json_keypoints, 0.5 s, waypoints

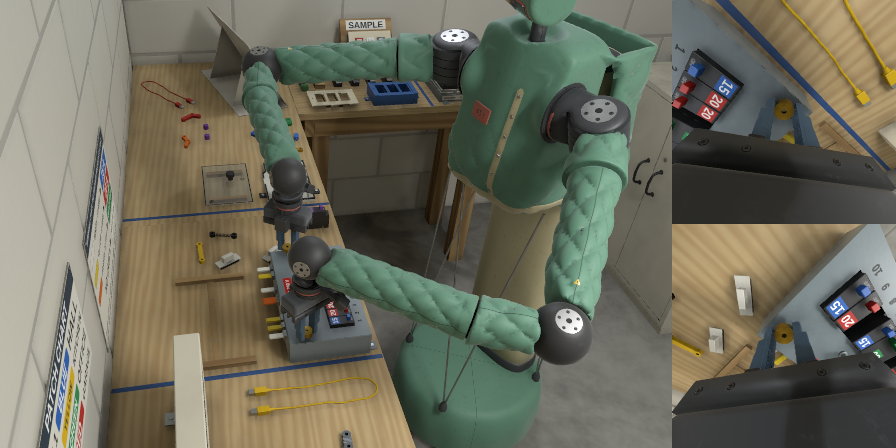R 699 -122 89, 0 0 -100, -56 83 0, 24. L 811 136 77, 1 0 -100, 99 12 1, 25. Base. Camera 1388 973 1137, -49 -64 -60, -82 58 5
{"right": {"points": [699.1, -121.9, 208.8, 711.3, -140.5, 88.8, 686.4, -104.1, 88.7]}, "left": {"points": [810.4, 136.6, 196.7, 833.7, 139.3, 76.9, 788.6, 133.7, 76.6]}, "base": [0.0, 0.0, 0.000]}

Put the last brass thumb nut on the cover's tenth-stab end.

{"right": {"points": [700.2, -121.9, 205.7, 709.8, -136.5, 85.8, 690.4, -108.2, 85.7]}, "left": {"points": [810.7, 137.0, 195.3, 829.0, 139.2, 75.4, 793.5, 134.7, 75.3]}}
